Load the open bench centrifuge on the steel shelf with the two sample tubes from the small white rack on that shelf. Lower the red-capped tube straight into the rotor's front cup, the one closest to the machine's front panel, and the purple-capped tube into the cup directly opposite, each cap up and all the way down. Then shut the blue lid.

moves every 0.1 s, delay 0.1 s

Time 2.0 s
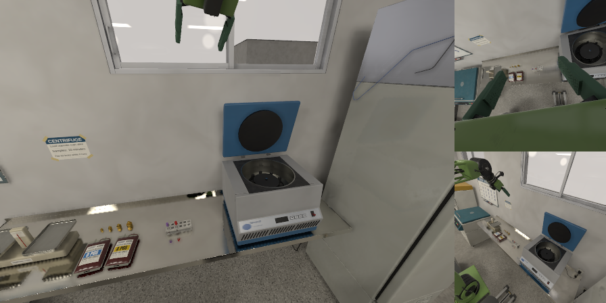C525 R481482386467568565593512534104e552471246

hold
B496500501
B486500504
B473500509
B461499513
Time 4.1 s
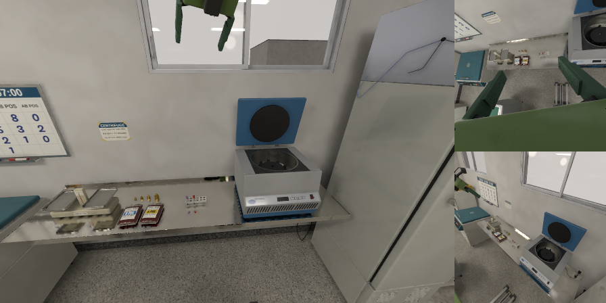C525 R481482386467568565593512534104e552471246

R498508504
R497517509500501500496
R494529516501502499500
R492537521502502499495
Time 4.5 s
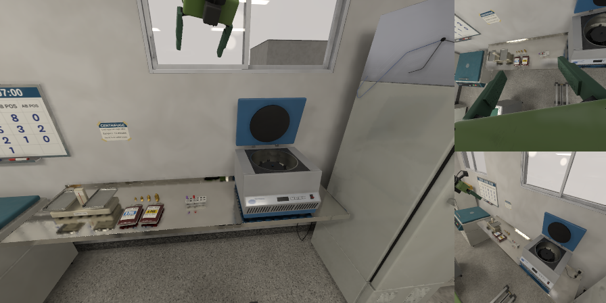C525 R480487389468568566594512533100e552471247

R490543524501502499500
R490545524501502499497
R490546525502502499500
R491545524502502499500
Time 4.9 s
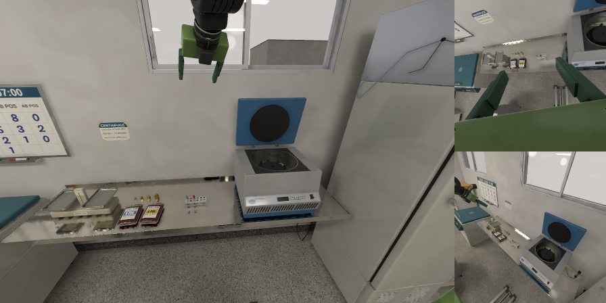C525 R476507400471567568595510530094e549470253

R491546524501502499500
R490546525501502499495
R490545525501502499500
R490545524501503499497
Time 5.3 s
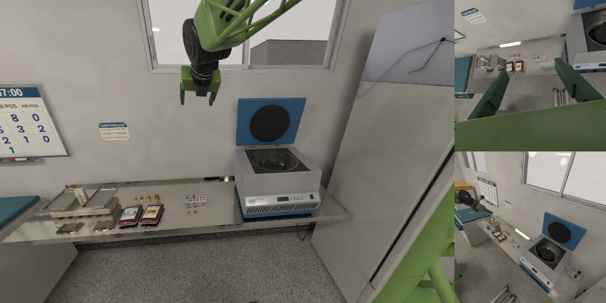C525 R472527411474566570596508527089e543469264

R490546524501503499500
R490546525501502499497
R491546525501502499500
R491546524500502499497
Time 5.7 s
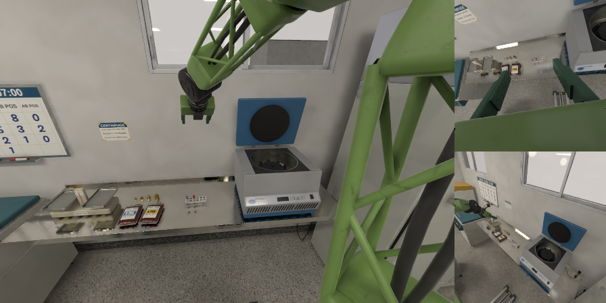C525 R467548422478566572597506524084e535470278

R490546524500502499500
R490546524500502499497
R490544523500502499500
R491542522500502499497
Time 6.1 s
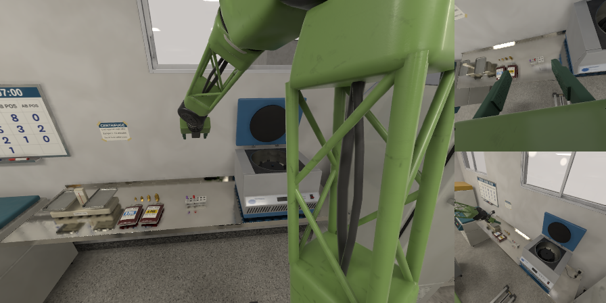C525 R463569433481566573598505521078e526472296

R491542522500502499500
R491543523500502499497
R490545524499502499500
R490545524499503499497
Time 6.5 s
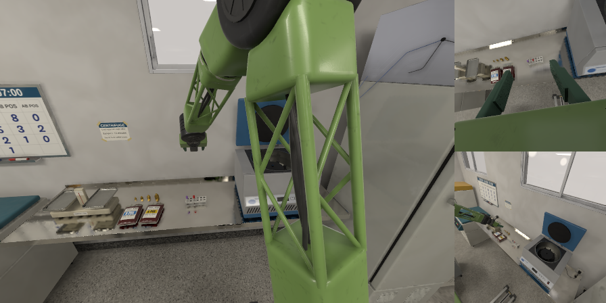C525 R459588443485567573598503518072e516477313

R490546524
R490546524499502500500
R491546525499503500500
R490546524499502499495
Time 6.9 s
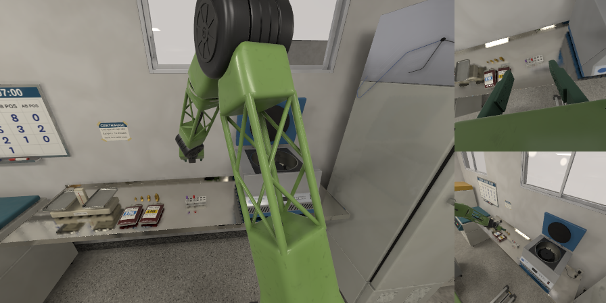C525 R455609454488568572599503514069e505486332

R490546523498502499500
R491545524498502499497
R490546524498502499500
R490547524498502500500
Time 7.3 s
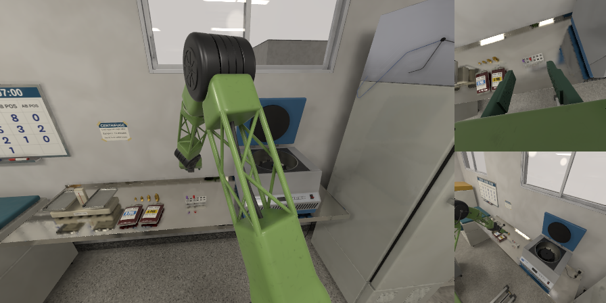C525 R450630465491571570599501511061e495498350

R490546524498502500500
R490546524498502499495
R489546523498502499500
R490546523498502500497
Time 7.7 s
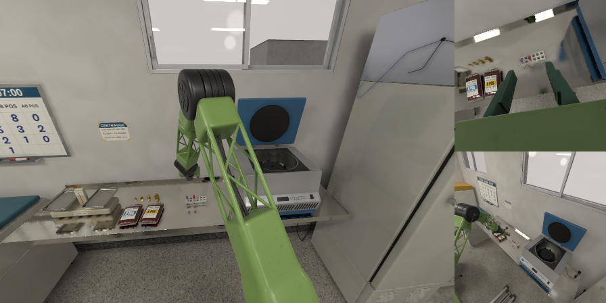C525 R446651476494573568600501507056e486513367

R491546523497502500500
R490547524497502500497
R489547524497502500500
R490546523497502499497
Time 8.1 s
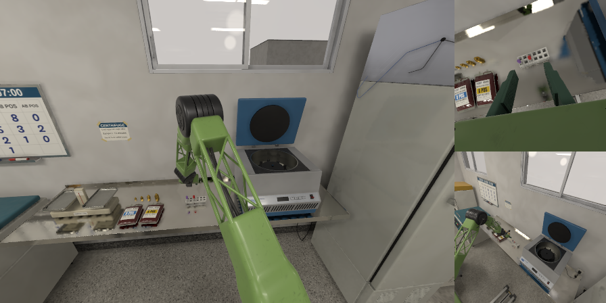C525 R441672487497576564600501504050e478530382

R490545523497502499500
R489546523497502500500
R490545522497502500500
R491542521497502500497
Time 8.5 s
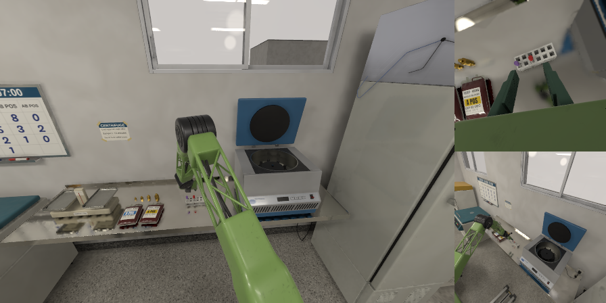C525 R437693497500580560600500501047e472549395

R493532517497501500500
R495521511498501500500
R498510505
R499504502
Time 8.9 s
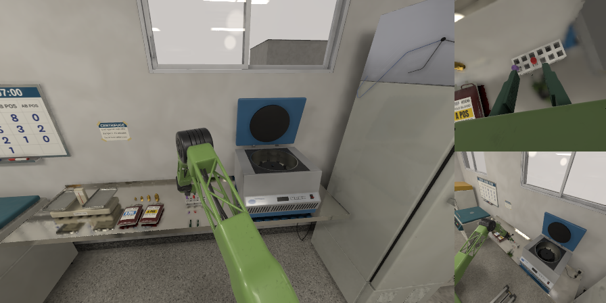C525 R434706503501582557600500498044e468563403

hold
hold
R501506503500500500496
R503514508500500500488
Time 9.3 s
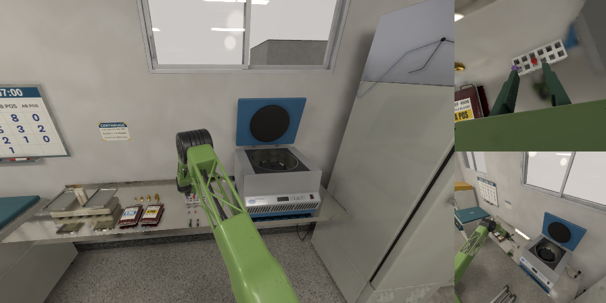C525 R434706504501582557600500499044e468564403

R505523512
R506526514
R504523514
R502519511
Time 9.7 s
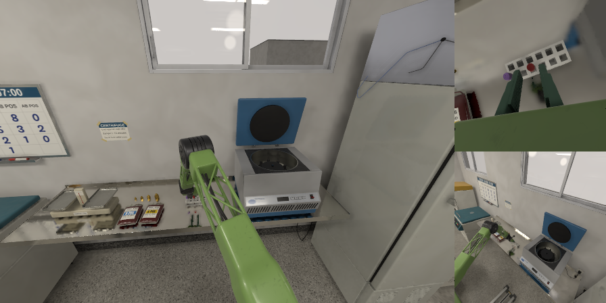C525 R436716509501582557600500498032e469573408

R500514510
R500512508
R500506505500500500497
hold
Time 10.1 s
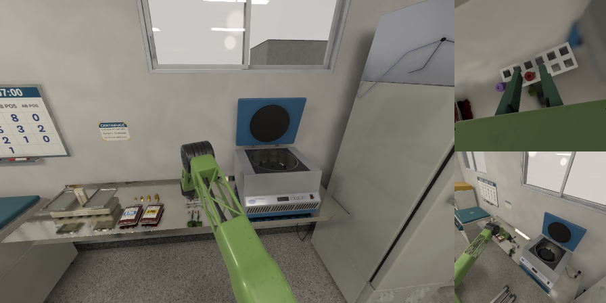C525 R437722513501582557600500498032e469580411

hold
R499500500500500500471
hold
R500500500
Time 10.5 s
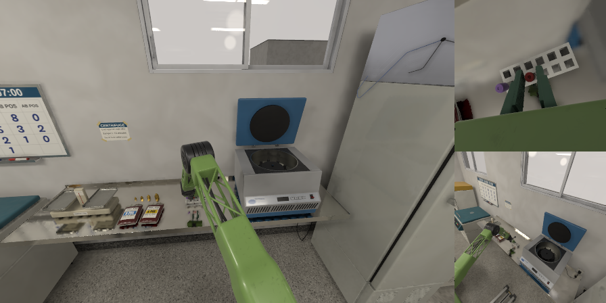C525 R436722513501582557600500498016e469581411

hold
hold
hold
R500492500
R500482500
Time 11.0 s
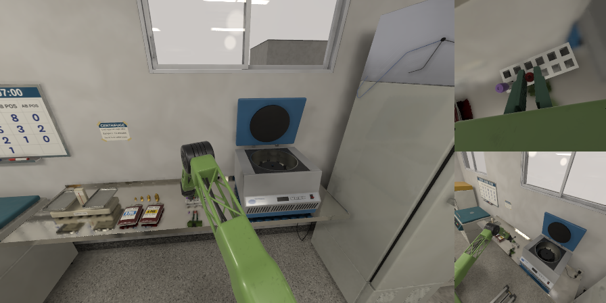C525 R437722513501582557600500498015e469581411

R500470499
R500464500
R501469500
R500479500
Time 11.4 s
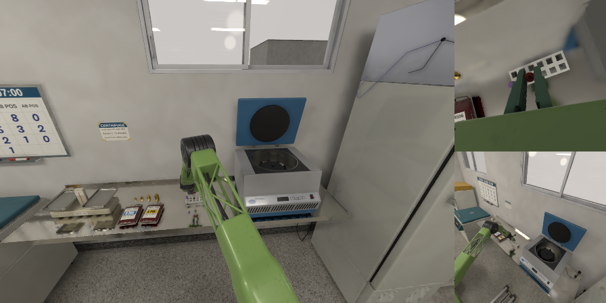C525 R436708513501582557600500498015e470572408

R500491500
hold
hold
hold
R506493500500501501500
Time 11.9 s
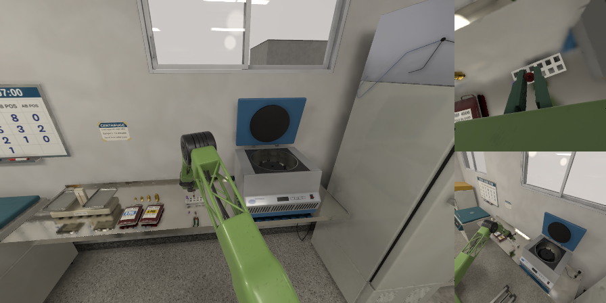C525 R437705513501582557600500498015e471568407

R513484501500502501500
R523473501500503500500
R530466500500504499500
R533460500500504500500
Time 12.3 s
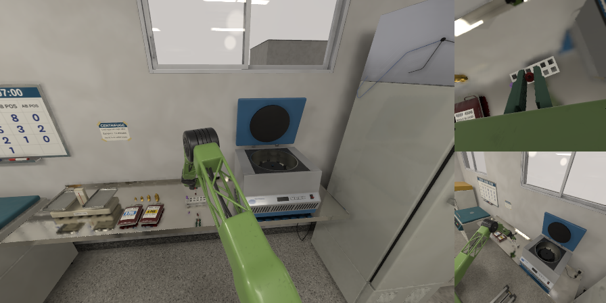C525 R442698513502582557600500495015e475562405

R534458500500505500500
R536459501500505500500
R536459501500505500500
R536459501499505499500
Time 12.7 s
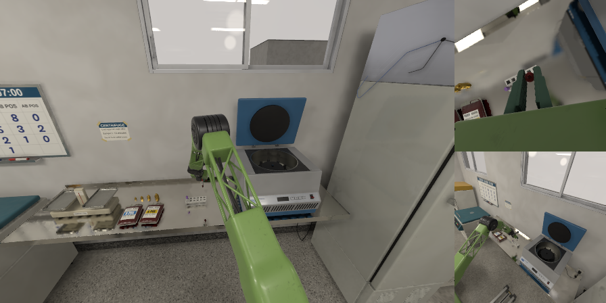C525 R458680514506582557599501489015e486548401

R535458501499505499500
R535458501500505500500
R536458501500505500500
R537460501500505500500
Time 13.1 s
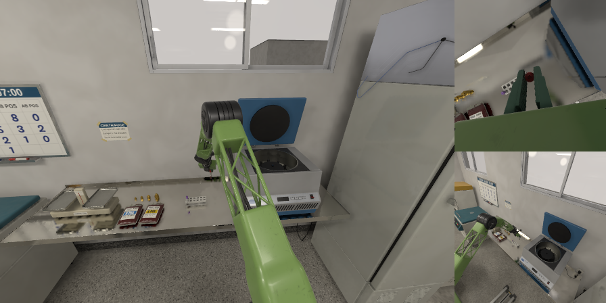C525 R474661514511582556598500481015e496535395

R537461501500505500500
R539462501500505500500
R541463501500506500500
R542465501500506500500
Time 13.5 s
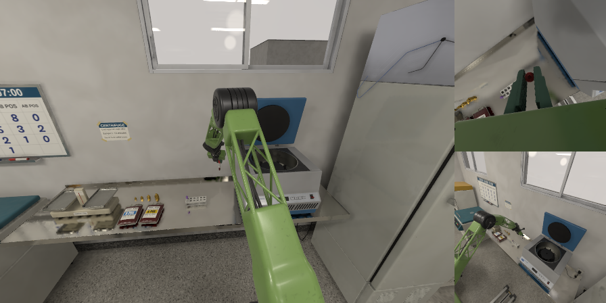C525 R491643514515582555596501474015e507524389

R544467501500506499500
R546470501500505499500
R548474501500505500500
R550477502500506500500
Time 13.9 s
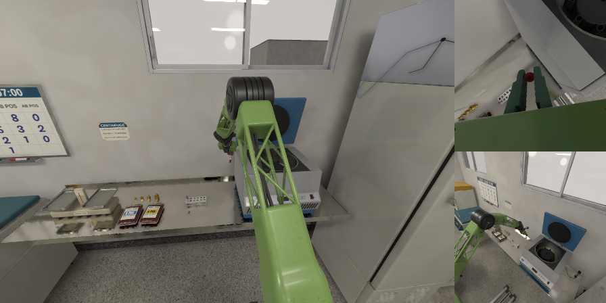C525 R510629514520582554594500466015e518517384

R551481501500506500500
R552487501500506500500
R554491501500505500500
R555495502500505499500
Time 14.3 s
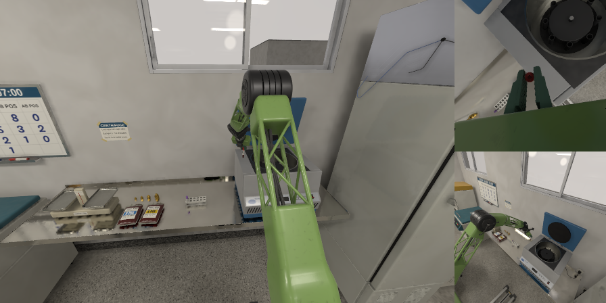C525 R533620515524582552590501457015e529513381

R555498501500506500500
R555501501500505500500
R555502501500505499500
R553508502500505500500
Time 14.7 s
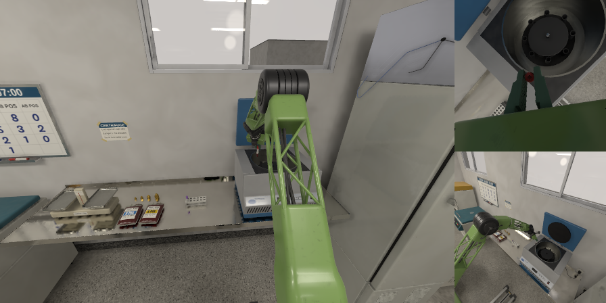C525 R558619515528582550587501451015e541513382

R551516502500504500500
R547526501500503500500
R540534501
R533538501500501499500
